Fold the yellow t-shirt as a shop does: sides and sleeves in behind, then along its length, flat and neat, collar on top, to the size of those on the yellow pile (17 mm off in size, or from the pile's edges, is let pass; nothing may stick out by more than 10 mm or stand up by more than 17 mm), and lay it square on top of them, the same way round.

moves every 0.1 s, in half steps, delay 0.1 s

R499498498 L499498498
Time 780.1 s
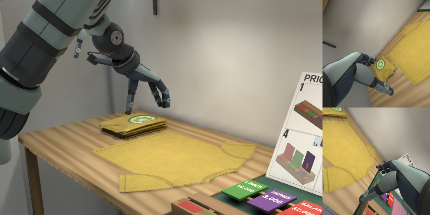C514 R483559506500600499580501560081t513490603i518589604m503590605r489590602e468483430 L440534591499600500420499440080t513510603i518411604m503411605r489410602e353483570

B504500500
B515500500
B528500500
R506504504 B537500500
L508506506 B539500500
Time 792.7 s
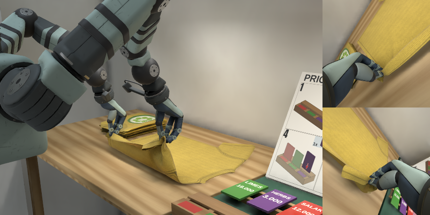C514 R495587529481598488582522553000t513530605i518541605m503539605r490538602e489491468 L452601595475595482422469445000t511468605i518458605m504458605r490462603e389507598

R510494505499494503500 L503496501497500505500
R505496503
hold
hold
hold
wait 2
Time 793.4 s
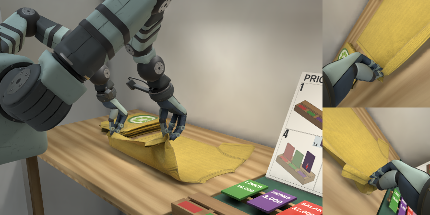C514 R497586530480597487580524556000t513530605i518541605m503539605r490538602e489491468 L453601595472594480423466446000t511467605i518458605m504458605r490462603e391507597

L498500501
hold
hold
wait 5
R503500501497496503500 L499498498499500503500
R508500506496492506500 L502498499497500503500
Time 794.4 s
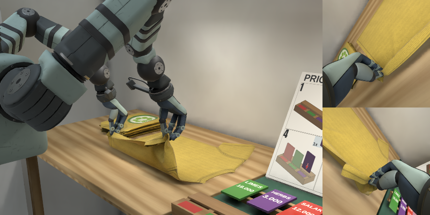C514 R497586530480597486579524556000t513530605i518541605m503539605r490538602e489491468 L452601596472594480423465446000t511467605i518458605m504458605r490462603e391507597

R513502508496492506500 L503500501497500505500
R513504508496490506500 L503500501496500506500
R514504510496490506500i496476486 L504500501496500506500
R514506510496490506500 L504500501496500508500
R516508509494488506500 L503500501494500508500
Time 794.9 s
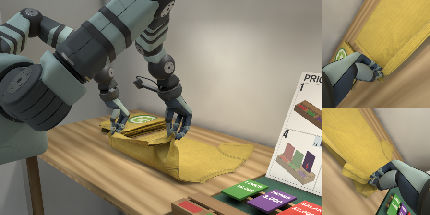C514 R500587533476595480573531561000t513530605i518541605m503539605r490538602e490494470 L453601596467591477425459448000t511467605i518458605m504458605r490462603e394507596

R516508511494488508500 L503500501494500508500
R517510513494488508500 L503502501494500508500
R517512513492486507500 L503504501495500510500
R517512513492486507500 L503504501493500511500
R517514513492486507500 L503504501493500511500
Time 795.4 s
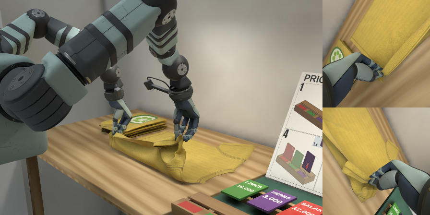C514 R505590536472591470562541567000t513531605i518541605m503539605r490538602e491498475 L454602597459587472429450450000t511467604i518458605m504458605r490462603e399508595

R518516511492486507500 L504506501493500511500
R518518511492486507500 L504506501491500511500
R516522511494486506500 L503506501491500511500t507462477
R516522511493488504500 L503508501493500511500
R516522509491488505500 L503508501493500511500
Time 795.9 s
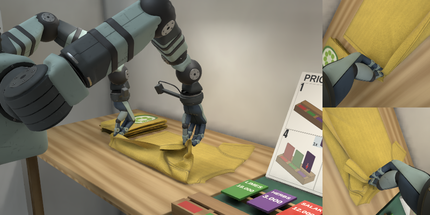C514 R510595540471587460550550571000t513531605i518541605m503539605r490538602e491504483 L455604598450579465435439454000t511467604i518458606m504458605r490462603e406511592

R514522510491488505500 L502506499492500509500
R513522508491488505500 L502506499494500508500
R511520509491488505500 L500506500496500508500
R509518508491490505500 L499506498496500506500
R508518506492490503500 L499506498496500506500
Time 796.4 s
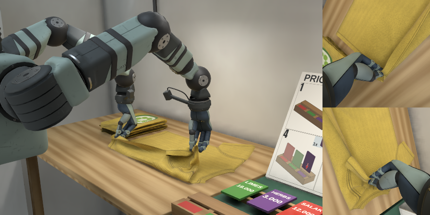C514 R514601543472581449539558571000t513531605i518541605m503539605r490538602e488513494 L456606598444573461441431458000t511467604i518458606m503458605r490462603e413514589

R508516504492492503500 L501504497496500506500
R508516504493492504500 L501504497497500505500
R508516504493492504500 L499504498497500505500
R505514503494492502500 L499504498497500503500
R503510501494494502500 L497502499497500503500
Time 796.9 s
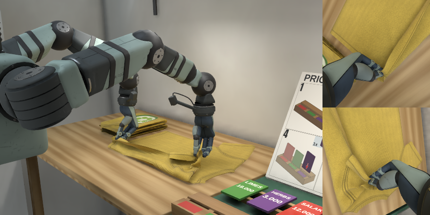C514 R517606545473576441531565569000t513531605i518541605m503539605r490538602e484523502 L456607598440568458444427461000t511467604i518458606m503458605r490462603e417517587

R502508499494496502500 L497502499
R499506498
hold
hold
hold
R499498496
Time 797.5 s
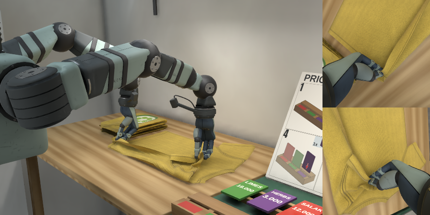C514 R518607545474574438529567568000t513531605i518541605m503539605r490538602e482529505 L456608598439567457445426462000t511467604i518458606m503458605r490462603e418519586

Rt505538479i496477487 Lt507463478
R499498496t503527487i498486493m500497497r499506501 L499498498t505474486i498514493m500505496r499495500
R499496496502500499500t500505497i499504499m500512500r499512501 L500498500t502496497i499496499m500491499r499486501
Rt499488500i500516501m500519501r499519501 L502498499t501513500i499484500m500487499r500480500
R499496498504500499500t500485500i500519499m501517500r500517500 L502496499502500499500t501517500i499482500m501483500r500485500
R499496498504500499500t500482501i500518499m501515500r501511499 L502496499503500497500t501520501i499483499m501486501r501493499
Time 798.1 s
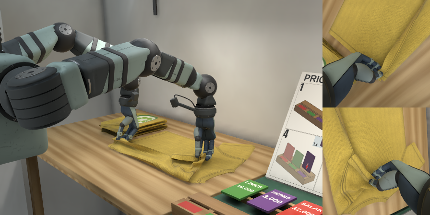C514 R518607545474575439529566569010t512528604i518550606m503552605r488552603e482528504 L457608599439567457445426462009t512470604i518449605m503449604r489447603e419519586

R499496498504500499500t500492500i500508499m500507500r501506499 L503496501t500509501i500493500m500493501r501494499
R498496501506500498500t500498500i500502500m500503500 L503496501501500497500t500502500
R500496500506500498500 L503496501501500497500r500496500
R502496499505500496500i500498500m500499500r500501500 L504496501503500497500i500501500
R501496502505500496500t500501500i500499500 L504494501504500494500t500499500i500501500
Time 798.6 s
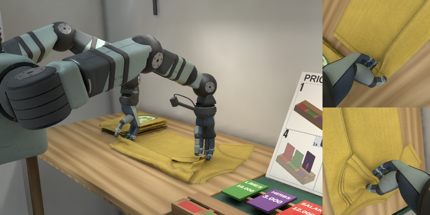C514 R518607546475578442530563572032t513517604i518562605m503561605r489561602e483526503 L458607600441569459443428460031t513483604i517438606m503439605r490439602e418518586

R501496502508500497500 L504494501504500494500
R501496504509500497500 L503494501504500494500
R502496506509500497500 L505494503506500492500
R502496506509500497500 L507494502508500491500
R504496505509500497500 L505496503508500491500
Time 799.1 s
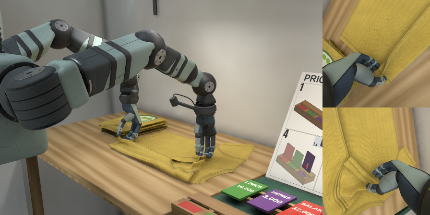C514 R519606549478583448532556576030t513518604i518561605m503560605r489561602e485523501 L460606601446575462439434457030t513482604i517439605m503439605r489439602e416517588

R504496505509500495500 L507496502505500490500
R503496508509500495500 L507494502505500490500
R503494509511500496500 L508492504508500491500
R503496509511500496500 L510494503509500490500e492504507
R505496509511500496500 L511494502509500489500
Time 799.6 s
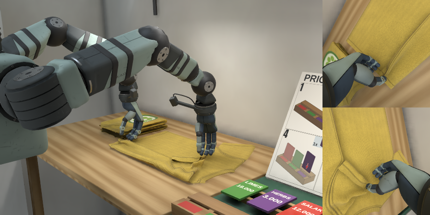C514 R521605552481588456534548581030t513518604i518561605m503560605r489561602e487521498 L463605602453582467433442453030t513482604i517439605m503439605r489439602e412514589

R505494509511500494500 L510494503507500489500
R503494509511500494500 L510492503508500487500
R503494509511500496500 L510492503508500487500
R503492509511500496500 L511490502509500489500
R505490509511500494500e509506490 L511488502509500489500
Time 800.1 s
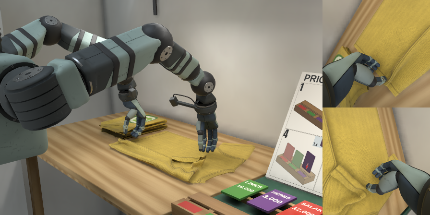C514 R523605555485593465536538585030t513518604i518561605m503560605r489561602e489519495 L466604604463589474427454449030t513482604i517439605m503439605r489439602e408514592

R505488509511500494500 L511486502509500489500
R504484507511500496500 L510484503507500489500
R505478509513500496500 L510480503507500489500
R505476509513500496500 L510476503509500489500
R504474507511500496500 L510476503509500489500
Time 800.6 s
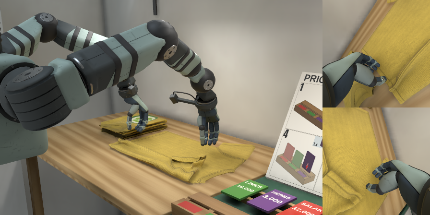C514 R524601559490596476537526589030t513518604i518561605m503560605r489561602e492518491 L470600606472594480423466446030t513482604i517439605m503439605r489439602e405511593

R504470507511500494500 L510474503509500489500
R504472507511500494500 L510474503507500489500
R501482504508500497500 L504484501504500494500
L502494499
hold
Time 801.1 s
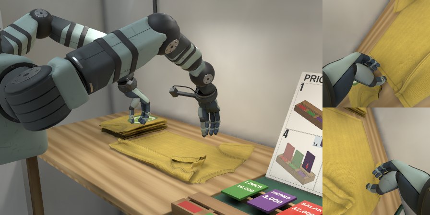C514 R526595562493598484538517591030t513518604i518561605m503560605r489561602e493514487 L472595607480597486421476444030t513482604i517439605m503439605r489439602e402508593

L499498498
hold
hold
R497498497 L497498497
hold
hold
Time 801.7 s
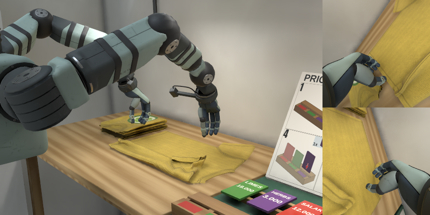C514 R526595562493598484538517591030t513518604i518561605m503560605r489561602e493514487 L472595607480597486421475444030t513482604i517439605m503439605r489439602e402508593

R487500486506498498500t500498500i500502500m500503500r500503500 L489498493504508492500t500502500i500498500m500498500r500498500
R475500475513498494500t500495500i500505500m500505500r500505500 L482500489510518486500t500505500i500495500m500495500r500495500
R469498470515498493500 L477500487511522484500
R470500472515496495500 L478500486509522484500
R473502475513496496500 L479502488508520485500
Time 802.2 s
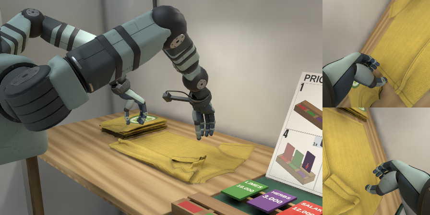C514 R521595557497600492537508593039t513514604i518565605m503565605r489565602e496510479 L469595605488599494412487454038t512486604i517435606m503435605r489435602e394507596

R476504479513496496500 L482504489508518485500
R478504480513496496500 L482504491505516484500
R478504478513498496500 L482504491505516484500
R478506478513498496500 L482504491506516485500
R481506481511498496500 L484506491506514485500
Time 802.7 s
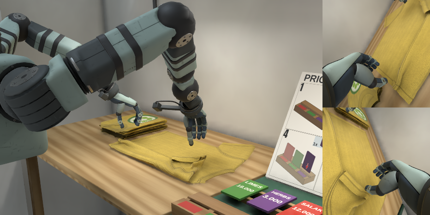C514 R514596552502600505534494594040t512513604i518566605m503565605r489566602e500509469 L465596603503600501405503469040t512487604i517434606m503434605r489434602e382510601

R485506482511498496500 L487508492504512486500
R487508486511498496500 L485508494502510489500
R489508487511498496500 L487508494502508489500
R490506489511498496500 L489508493502506487500
R492508490511500496500 L490508495504502486500
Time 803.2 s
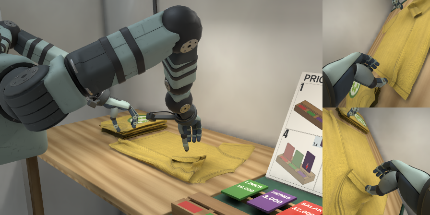C514 R511599549505599516532483593040t512513604i518566605m503565605r489566602e502511462 L462599601516599503404516479040t512487604i517434606m503434605r489434602e372516603

R495510491509500497500 L492508494504502488500
R497512492509500497500e512526485 L492510494502502489500
R497514492511500496500 L492512494502500489500e483530506
R497516492513500496500 L494516494502500489500
R498516494511500496500 L494516496502500489500
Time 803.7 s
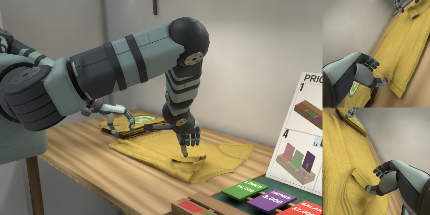C514 R510602547509596526531473591040t512513604i518566605m503565605r489566602e505516458 L460602600527596506406527480040t512487604i517434606m503434605r489434602e365523605

R498518494509500497500 L494516496502500489500
R498516494509500497500 L495516497503500490500
R498514494509500497500 L495516497502500493500
R498512494 L495512497500500494500
R499508496504500499500 L497506497501500496500
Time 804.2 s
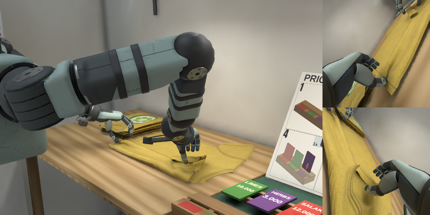C514 R510606547512593534530464588040t512513604i518566605m503565605r489566602e507523455 L460606600535593508409536481040t512487604i517434606m503434605r489434602e363529606

R500504500 L499504498
R501500504 L503502501
R503498509 L505500503
R504498513 L508500504
R504500513 L510500505
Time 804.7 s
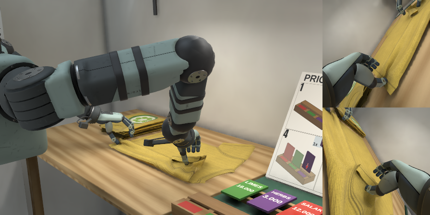C514 R510607548512593535530463588040t512513604i518566605m503565605r489566602e507525456 L460607601536593508409537481040t512487604i517434606m503434605r489434602e364530606

R504500511 L508498506
R504498511 L508498504
R501496510 L508498504
R503496509 L508498504
R503496509 L506498504
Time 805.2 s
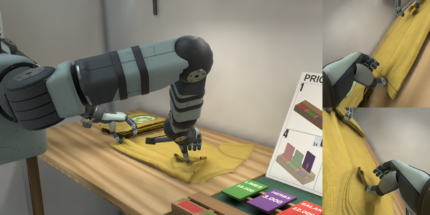C514 R512607552512593535530463588040t512513604i518566605m503565605r489566602e507525459 L463607602536593508409537481040t512487604i517434606m503434605r489434602e366530606

R503496509 L506498504
R501496510 L508498504
R503496509 L508498504
R503496508 L508498504
R503496508 L507496502
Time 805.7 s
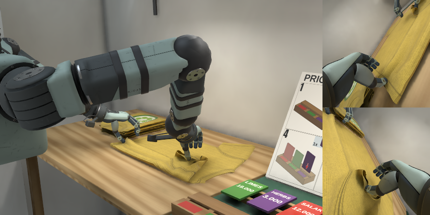C514 R513607555512593535530463588040t512513604i518566605m503565605r489566602e506525462 L465607604536593508409537481040t512487604i517434606m503434605r489434602e368529606

R503496509 L505496503
R503498509 L506498504
R504498511 L508500506
R504500511 L508498506
R504500513498500501500 L510498505499500503500
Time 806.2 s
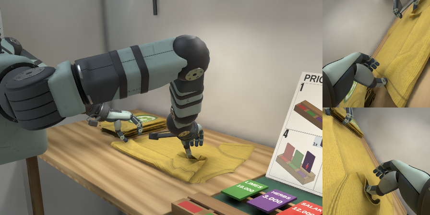C514 R514606558512593535530463588040t512513604i518566605m503565605r489566602e506525465 L467607606536593508409537481040t512487604i517434606m503434605r489434602e371529606

R504500513496500501500 L510498505
R504498513496500501500 L508498504499500504500
R502498512496500501500 L508498504499500504500
R504496511496500501500 L508494506499500504500
R504492511496500501500 L508492506499500504500
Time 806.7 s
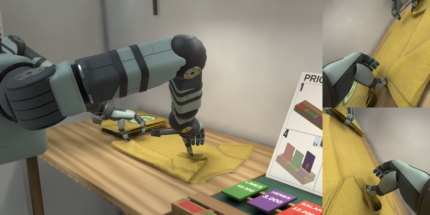C514 R515607562511594532531467589040t512513604i518566605m503565605r489566602e505525469 L470607608533594507408534480040t512487604i517434606m503434605r489434602e374528606

R503488509496500501500 L508488504499500504500
R503486509496500501500 L510484503499500504500
R503484509494500502500 L510480503499500504500
R503482509494500502500 L508478504500500506500
R503480509494500502500 L508476504500500506500
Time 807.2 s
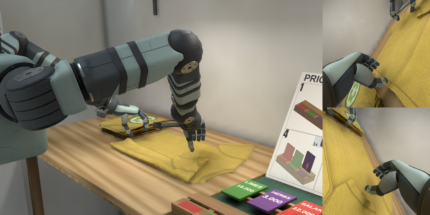C514 R516604566509596527531471591040t512513604i518566605m503565605r489566602e503522472 L472604609529596506406529480040t512487604i517434606m503434605r489434602e377524605

R503478508494500502500 L508474504499500504500
R501486504 L505484503499500504500
R500494500
L499498496500500500500
hold
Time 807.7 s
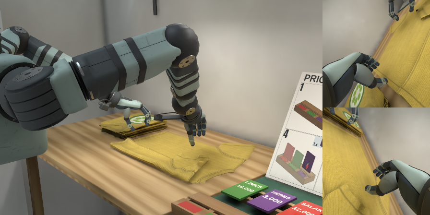C514 R517600567508597524531474591040t512513604i518566605m503565605r489566602e502520474 L474600610525597505405526480040t512487604i517434606m503434605r489434602e378521604

hold
hold
R499498498 L499500498
R500498500
hold
hold
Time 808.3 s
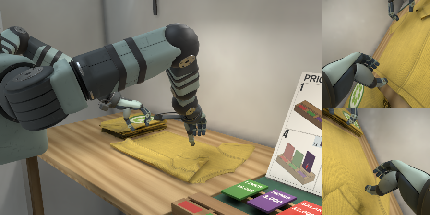C514 R517600568508597524531474591040t512513604i518566605m503565605r489566602e502520474 L473600610525597505406526480040t512487604i517434606m503434605r489434602e378521605

hold
R506498494498500501500t500503500i500497500m500497500r500497500 L503496495499496503500t500499500i500501500m500501500r500503500e506504500
R513496489496500501500t500507499m500499500 L508494491499492503500t500493499i500504499m500502499
R522494484494502502500t500502500i500499500r500499500 L514492487497486505500t500498500i500502500m500502500r500501500
R529492480492504503500t500502500i500499500m500499500r500499500 L518490485496482508500t500496500i500502500r500501500
R536490475491504503500t501509499i500495500m500497500 L523488482497478510500t501490499i500506500m500504500
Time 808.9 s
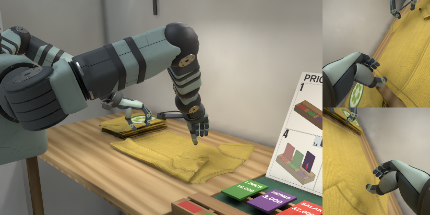C514 R520600566507597522532477592034t513517604i518563605m503564605r489564602e502519473 L475600609523597505406523474034t513483604i517437605m503436605r489436602e381520604

R539490472489502504500t500499500i500499500m500499500e502498493 L525488481496476512500t500500501i500501500m500501500
R544488473487502504500e502500493 L527488480494474513500t500503500m500501500
R542488473487504504500 L527488480496474512500
R537490477489504504500 L523490480496478512500
R531492479491502503500 L520490483495480510500t500501500
